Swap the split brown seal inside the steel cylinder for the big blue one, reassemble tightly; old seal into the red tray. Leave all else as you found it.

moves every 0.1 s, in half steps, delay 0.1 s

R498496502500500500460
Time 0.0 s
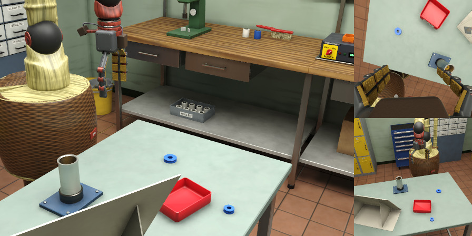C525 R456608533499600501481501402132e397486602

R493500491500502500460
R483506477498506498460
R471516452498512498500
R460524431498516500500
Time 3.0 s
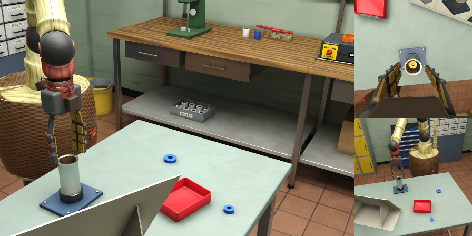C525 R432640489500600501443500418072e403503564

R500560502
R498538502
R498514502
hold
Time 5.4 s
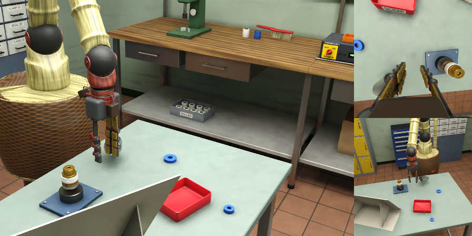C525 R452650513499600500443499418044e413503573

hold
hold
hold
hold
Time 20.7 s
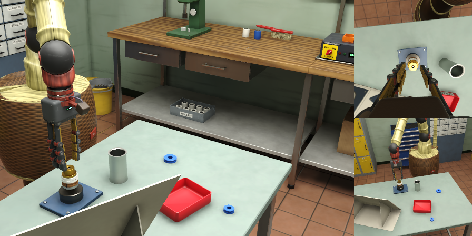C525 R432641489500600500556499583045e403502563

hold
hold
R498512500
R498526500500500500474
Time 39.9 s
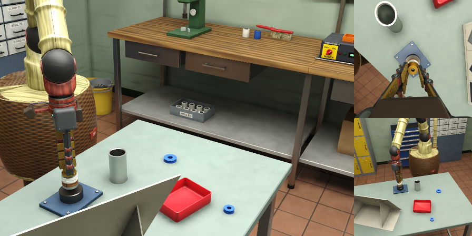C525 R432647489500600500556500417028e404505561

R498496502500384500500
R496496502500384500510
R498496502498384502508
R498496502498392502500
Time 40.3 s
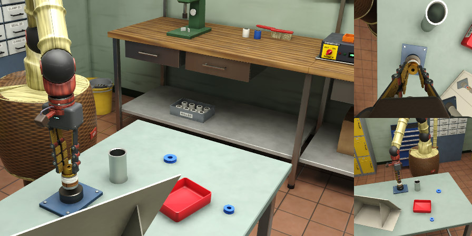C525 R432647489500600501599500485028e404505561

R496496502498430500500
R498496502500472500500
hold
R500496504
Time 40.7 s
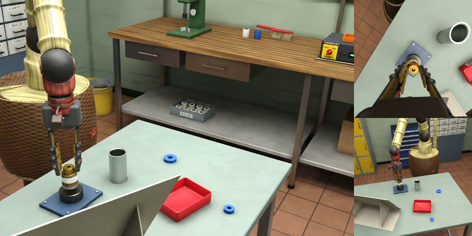C525 R431647489500600500599500516037e404505561

hold
hold
hold
R498496502500516500500
R498496502500536500500
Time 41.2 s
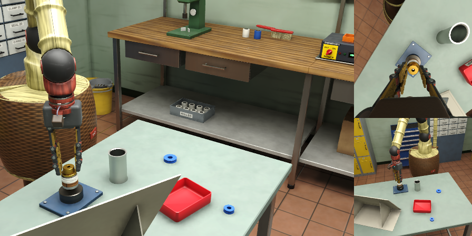C525 R431647489500600500599500515037e404505561

R498496502500568500500
R498496502500596498500
R500496502500612498500
R500496502500616500500
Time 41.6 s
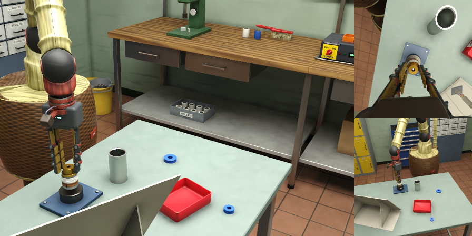C525 R431646489500600500593500463037e404505561

R498498502500616500500
R498498502500616500500
R498496504500616500500
R498496504500614500500
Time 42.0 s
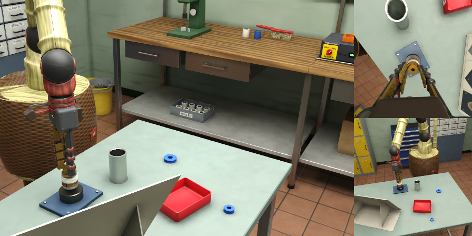C525 R431647489500600500545500411037e404505561

R498496502500614498500
R498496502500616498500
R498496502500616500500
R500496504500614500500
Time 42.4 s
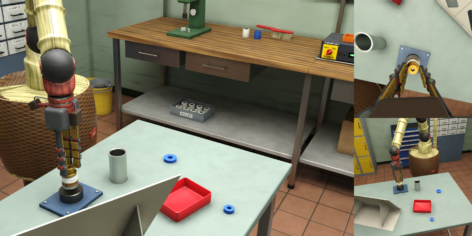C525 R431646489500600500465500406037e404505561

R500498502500614500500
R498496502500616500500
R498496502500616498500
R498496502500616498500
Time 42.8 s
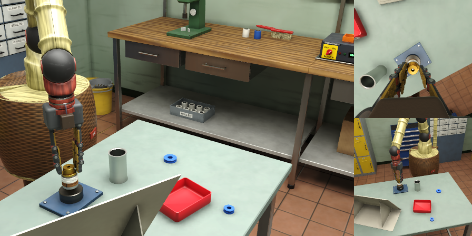C525 R431647489500600500408500461037e404505561

R498496504500616500500
R498498504500616500500
R500496502500614500500
R498496502500614498500
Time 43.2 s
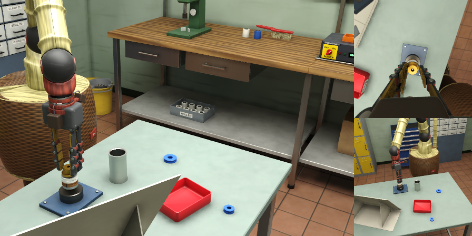C525 R431647489500600500409500541037e404505561

R498496502500616498500
R498498504500616500500
R500496502500616500500
R500496502498614500500
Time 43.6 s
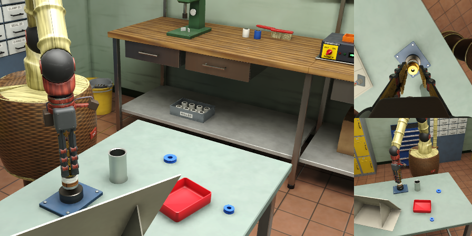C525 R431647489500600501477499597037e404506561

R498496502498614498500
R498496504500608498500
R498496502500570500500
R500496502500528500500
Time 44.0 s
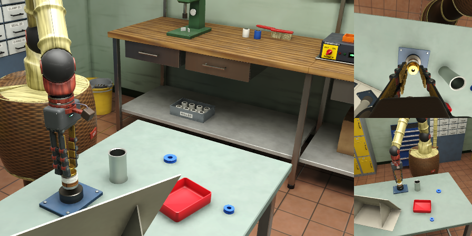C525 R431646489500600500552500586037e404505561

hold
R498496504500500500482
hold
hold
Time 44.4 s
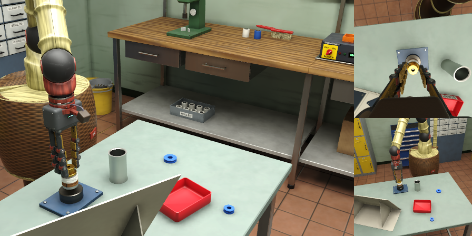C525 R431646489500600500556500583037e404505561

hold
hold
hold
hold
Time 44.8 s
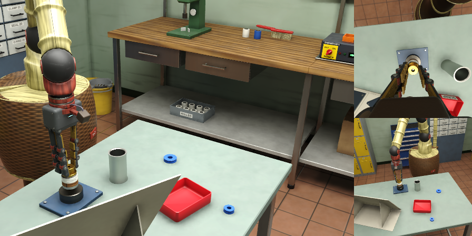C525 R431646489500600500556500583029e404505561

hold
R498496502500498500500
R498496502500484500500
R498496502500464500500
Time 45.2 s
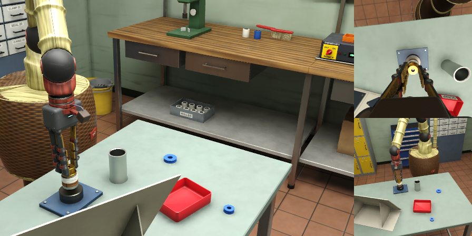C525 R431646489500600500556500583029e404505561

R500496502500432500500
R500496502500404500500
R500496502500388500500
R500496502500386500500
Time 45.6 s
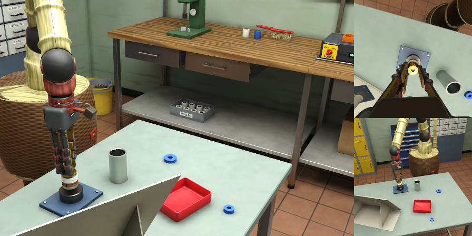C525 R431646489500600500515500599029e404505561

R500496502500384500500
R500496502500384500500
R498496504500384500500
R498496504500384500500
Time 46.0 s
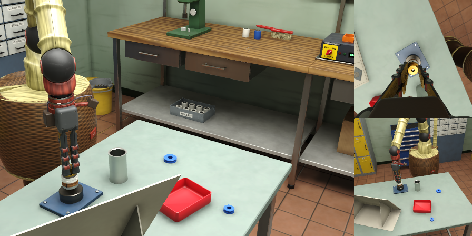C525 R431646489500600500438500578029e404506561

R498496504500384500500
R498496504500386500500
R498496504500386502500
R498496504500384502500
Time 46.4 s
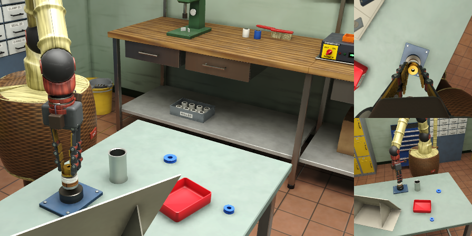C525 R432646489500600500400500499029e404505561

R498496504500384502500
R498498504500384500500
R496498504500384502500
R496498504498384502500
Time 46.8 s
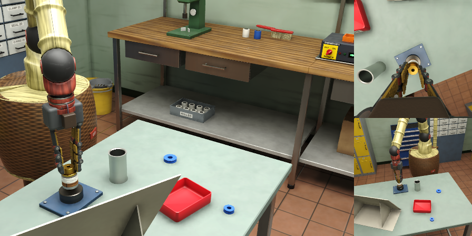C525 R432646489500600500426501433029e404506561

R496498504500384502500
R496498504500384502500
R496498504498384502500
R496498502498386502500
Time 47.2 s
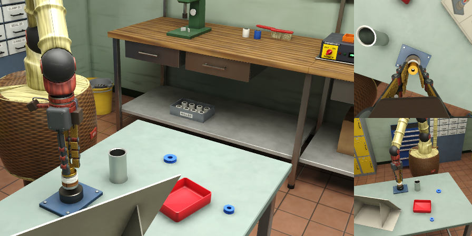C525 R432646489500600500499500400029e404506561

R496498502500386502500
R496498502500384502500
R496498502498384500500
R496498502498384502510
